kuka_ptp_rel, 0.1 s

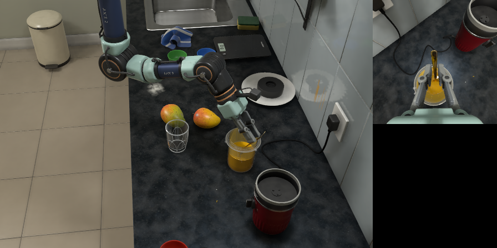R joints 33 -6 116 -5 -70 7, 365 -255 144, 50 -41 -76, -64 -77 0, 14. Torso joints 479. Camera 70 -1102 1004, 9 73 -68, 99 -12 0

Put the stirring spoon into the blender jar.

GRIP(25.4)
